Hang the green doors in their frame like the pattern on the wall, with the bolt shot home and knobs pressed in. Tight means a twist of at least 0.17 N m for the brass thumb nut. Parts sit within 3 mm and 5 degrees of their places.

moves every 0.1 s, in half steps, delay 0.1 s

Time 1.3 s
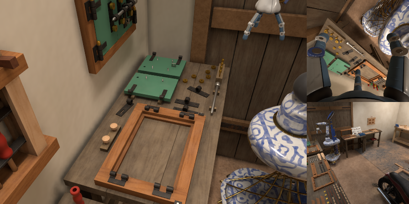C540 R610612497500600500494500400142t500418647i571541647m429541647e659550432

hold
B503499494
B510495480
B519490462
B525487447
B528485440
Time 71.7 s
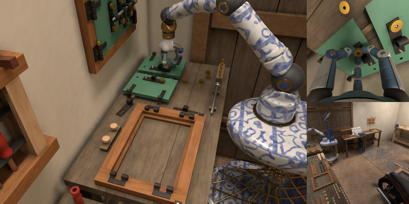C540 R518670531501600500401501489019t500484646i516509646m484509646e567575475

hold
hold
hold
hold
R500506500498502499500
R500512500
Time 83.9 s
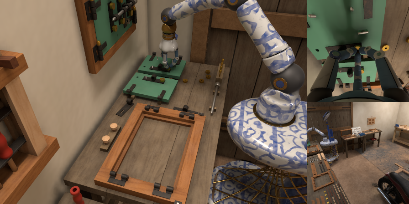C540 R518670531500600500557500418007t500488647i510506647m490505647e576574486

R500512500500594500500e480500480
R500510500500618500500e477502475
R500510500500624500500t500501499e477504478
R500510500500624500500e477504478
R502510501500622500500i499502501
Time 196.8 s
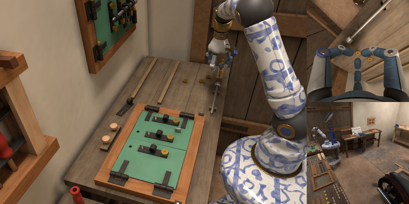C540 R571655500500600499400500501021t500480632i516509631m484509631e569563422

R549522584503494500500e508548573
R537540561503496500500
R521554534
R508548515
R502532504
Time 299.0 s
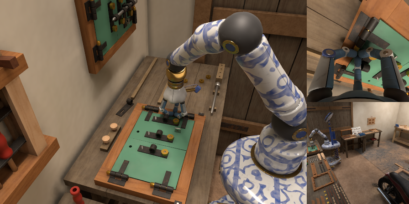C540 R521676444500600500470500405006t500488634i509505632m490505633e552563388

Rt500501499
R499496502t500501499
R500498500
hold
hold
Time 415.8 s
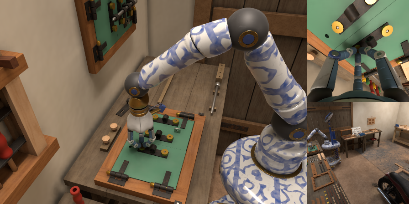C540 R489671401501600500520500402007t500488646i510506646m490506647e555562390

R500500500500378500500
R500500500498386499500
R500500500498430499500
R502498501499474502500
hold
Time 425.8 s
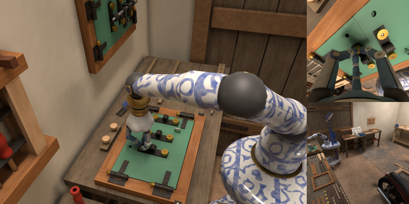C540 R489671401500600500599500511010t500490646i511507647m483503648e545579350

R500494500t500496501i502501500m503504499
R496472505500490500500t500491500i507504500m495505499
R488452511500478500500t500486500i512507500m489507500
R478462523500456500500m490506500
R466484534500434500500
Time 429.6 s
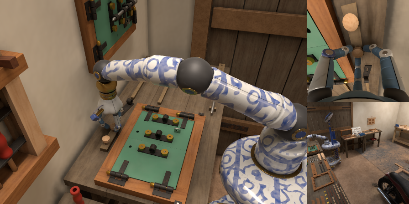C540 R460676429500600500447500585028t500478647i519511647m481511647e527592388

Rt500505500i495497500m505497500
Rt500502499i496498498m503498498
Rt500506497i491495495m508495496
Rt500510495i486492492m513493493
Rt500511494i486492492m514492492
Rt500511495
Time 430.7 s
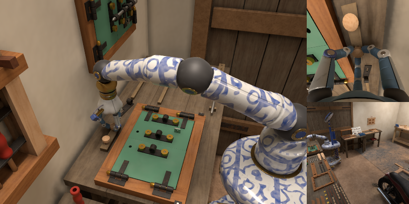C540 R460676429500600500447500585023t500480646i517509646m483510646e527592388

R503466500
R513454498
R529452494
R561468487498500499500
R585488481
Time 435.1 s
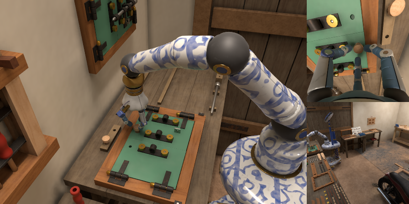C540 R484667423500600500447501585033t500475647i521513647m479512646e543571379

hold
Rt500502500i498498500m502499500
Rt500508500i495497500m506496500
Rt500511500m509495500
Rt500505500i495497500m504498500
Rt500504500i495497500m505497500
Rt500503499i496498498m503498498
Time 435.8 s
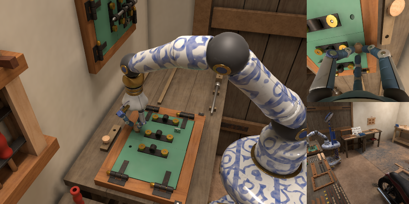C540 R484668423501600500447501585018t500484647i516509647m485508647e543571379

Rt500511495i487493493m513493493
Rt500502499i496498499m503498499
R500500500t500506497i490494495m509495496
R500504500t500495503i505503504m495503504
R500510500i505503503m495503503
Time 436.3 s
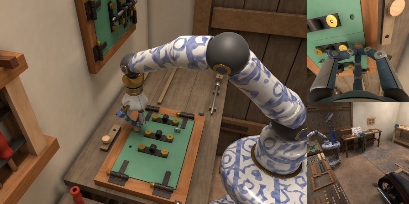C540 R484668423501600500447501585000t500491644i507504643m493504643e543572379

R500514500i505503503
R500518500
R500524500i504502502m496502502
R500528500i505503503m495504503
R501530498i506505504m495505504
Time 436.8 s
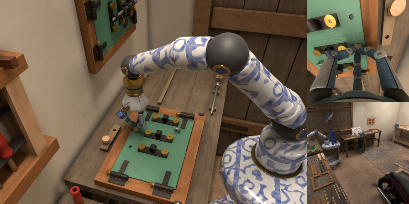C540 R484669424500600500447500585006t500486647i509504644m491503644e542572379

R501534498i506506505m494506505
Ri507507506m494507506
Ri508508507m493508507
Rm492509507
Ri509509508m492510508
Ri510510508m491511508
Ri511511508m490511508
Rt500498500i514513508m487513508
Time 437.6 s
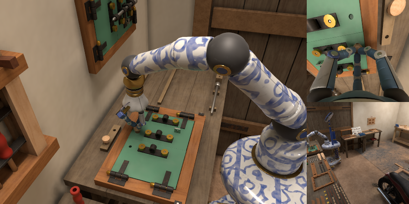C540 R484669423499600500447499585006t500486647i509504644m491504644e543572379

R501528498t500492500i520517507m480517507
R501520498i523518507m478519507
R500510500i525518507m476519507
R499496502i526519508m497500499
R497486500i516510504m507492496
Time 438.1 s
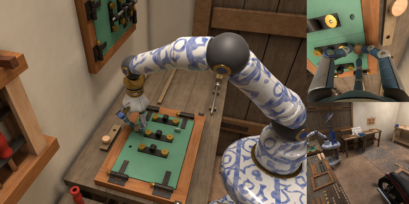C540 R484669423500600500447500585042t500478647i523516649m471521651e543572379

R500478500i494494497m510490496
R500486500i488490496
Ri489491497
hold
hold
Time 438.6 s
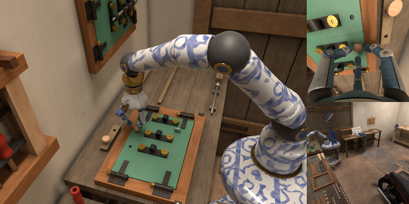C540 R484666423500600500447501585030t500478647i521512647m480511647e544571379

hold
R484484494t500496500i503502500m497502500
R464472487
R436480479
R414494471e454550495
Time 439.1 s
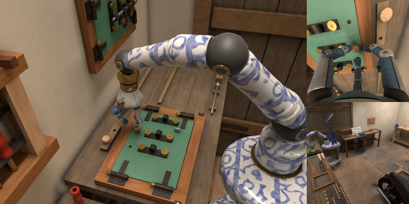C540 R479662421501600500447500585034t500475647i522513647m478513647e543572379

R404502467502500501500
R408506465
R427520474
R451534484
R475536492
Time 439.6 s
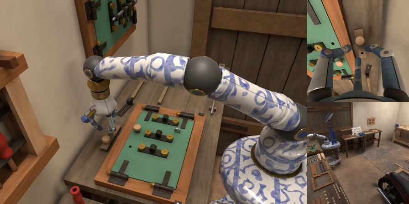C540 R457665414501600501447500585036t500474647i523513647m477513647e530587380

R491528498
R500516500
hold
hold
hold
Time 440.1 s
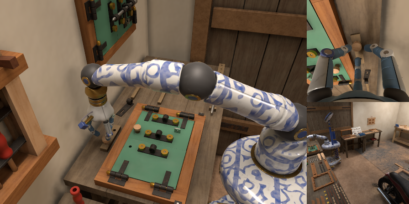C540 R455670413500600500447500585036t500474647i523513647m477513647e528591381

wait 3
R500514497
R501528496
R502530494
R502522494
R500512497
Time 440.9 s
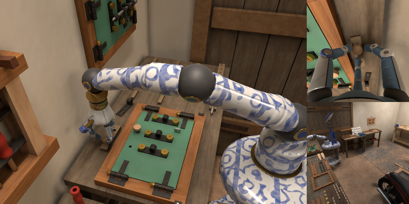C540 R455674412500600500447500585036t500474647i523513647m477513647e527593380

hold
hold
hold
Rt500506500i495497500m505497500
hold
Rt500506500i495497500m505497500
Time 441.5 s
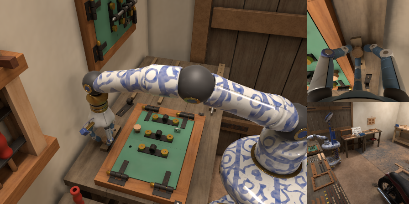C540 R455676412500600500447500585031t500477647i521512647m479512647e527593380

Rt500506500i494497500m505497500
Rt500501499i498499499m502499499
Rt500505497i493496496m507496496
Rt500509495i488493493m512493493
Rt500512495i485491492m515491492
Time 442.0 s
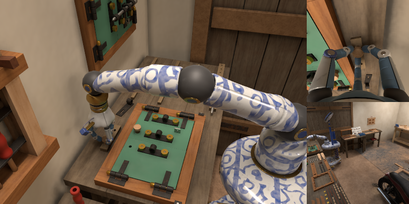C540 R455676412500600500447500585024t500480646i517510647m482510647e527593380

hold
Ri486492493
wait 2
R500482500
R503464500
R511452496
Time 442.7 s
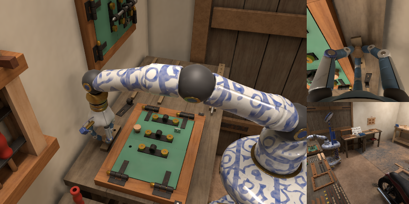C540 R455674412500600500447500585023t500481646i517510646m483510646e527593380

R526450491
R555466482498500499500e539446467
R583486474
R586498471
R573500476500500497500
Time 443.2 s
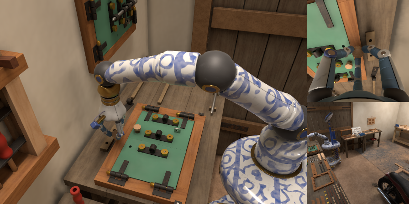C540 R468666408500600500447500585023t500481646i517510646m483510646e536580374

R550506485
R528508492
R511506496
R504502498
R500502500501500498500
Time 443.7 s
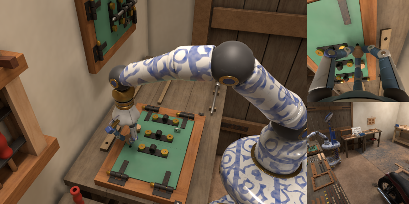C540 R478667404501600500447501585023t500481646i517510646m483510646e544572370

R500500500
hold
hold
hold
R502506501497500503500
R503512500496500505500
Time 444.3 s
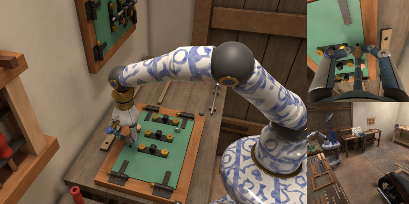C540 R478667404501600500447501585023t500481646i517510646m483510646e544573370

R503516500
R501520498
R500520500
R500516500
R500508500
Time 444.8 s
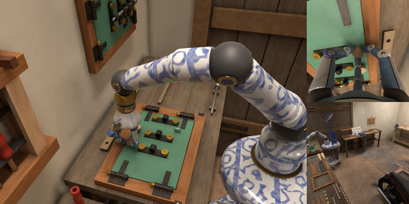C540 R478671404500600498447501585023t500481646i517510646m483510646e543573370

hold
hold
Rt500506498i493496497m507495497
Rt500499500i499500500m501500500
Ri501500500m499501500
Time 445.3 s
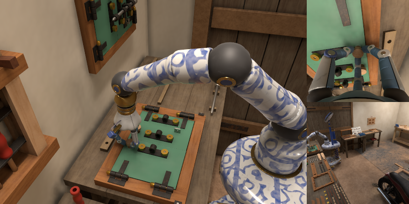C540 R478673404499600498447501585023t500481646i517510647m483510646e542574371

Rt500499500i501501500m499501500
Rt500498500i502501500m498501500
Rt500497500i502501500m498501500
Ri503502500m497501500
Rt500498500m498501500
hold
Rt500499500
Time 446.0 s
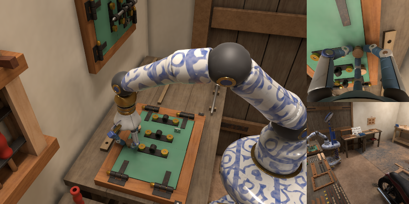C540 R478673404499600498447501585033t500476647i521512647m479512647e542574371

R500494500
R502486501
R502478501501500498500
R500476500503500500500
R501482498
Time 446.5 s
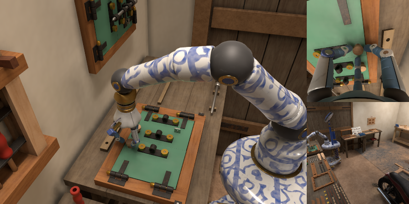C540 R478669405500600499447500585034t500475647i522513647m478512647e544572370

R503490500501500498500
hold
hold
hold
Rt500506500i494497500m505497500
Rt500511500i490494500m509495500
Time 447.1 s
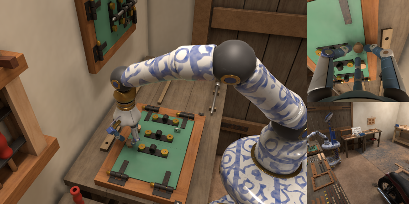C540 R479667404500600500447500585034t500475647i522513647m479512647e544572370

Rt500510496i487492494m513493494
Rt500502500i498499500m502499500
Rt500502500i499499500m502499500
Rt500512495i486492492m513492493
Rt500500501i500500501m500500501
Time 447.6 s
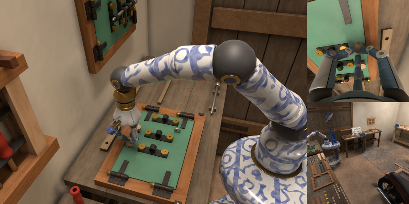C540 R479667404500600500447500585014t500485646i513507646m487508646e544572370

Rt500505498i493496497m507496497
R500504500t500507497i491495495m509495495
R500508500t500497501i504502502m496502502
R500514500t500495503
R500516500
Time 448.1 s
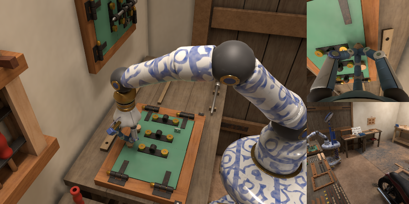C540 R479669404500600500447500585002t500489645i507504644m492504644e544572370

R500520500i506504503m495503503
R500524500i507505504m494504504
R500528500i508506505m493505505
R498530499i508507506m492506506
R500532497i509508507m491508507
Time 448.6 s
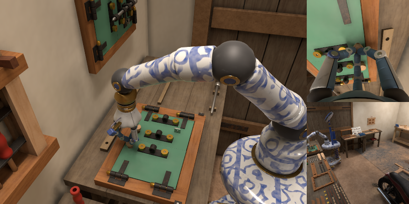C540 R478669405499600500447499585004t500486647i508503642m492503642e543573370

Ri510509508m490509508
Ri511510508m489510508
Ri512511509m488510509
Ri513512509m487511509
Ri514513510m486512510
Ri516513510m485512510
R498530499t500494500i522517509m478516509
R498522499t500492500i527520508m474519508
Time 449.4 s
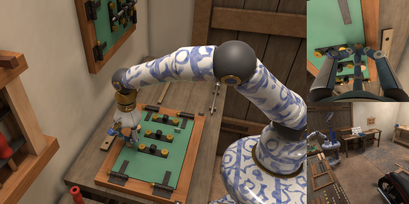C540 R479669405499600500447499585004t500486647i507504644m492504644e544572370

R499514502i529521508m471520508
R499504504i531520507m470520507
R496492502i531521507m499499498
R497484500i506503500m512491496
R501482498i488490497m514489496
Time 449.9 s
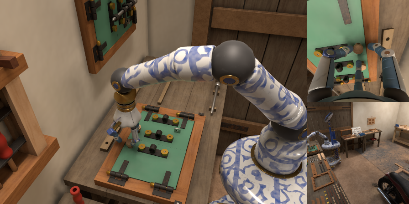C540 R478669405500600500447500585052t500478647i534523651m466522651e544572370

Ri484488496m509493497
R500498500i488491497
Ri494496498
hold
hold
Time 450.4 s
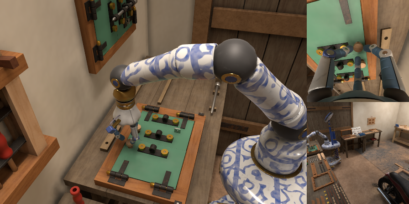C540 R478666405500600500447500585029t500478647i520512647m481511647e545571370

R503496500500480500500t500501500i499499500m501500500e503498497
R505494497500458500500
R508496494500440500500
R511500494500428500500
R511500494500422500500
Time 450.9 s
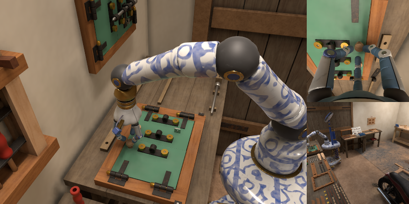C540 R480666404500600500422500562027t500479647i519511647m482511647e547569372

R511500494500422500500
R511500494500422500500
R511500494498422499500
R512500492498422499500
R511500494500422500500e512490510
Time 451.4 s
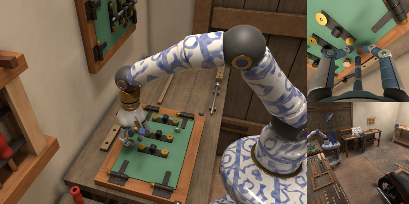C540 R482666402500600500400500502026t500479647i519511647m482511647e550566376

R511498494500422500500e511490509
R512500492498422499500e511490512
R511500494498422499500
R511500494500422500500
R511500494500422500500
